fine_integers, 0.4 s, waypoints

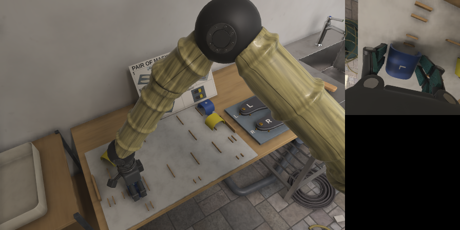R 747 -169 42, 0 0 -100, 81 -58 0, 81. Base. Camera 392 133 853, 33 -62 -71, -91 -41 -7
74707,-16873,4208,27924,14372,-60,8114,0,0,0

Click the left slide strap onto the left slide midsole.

74707,-16873,4808,27953,14271,5,6144,-34,11,2
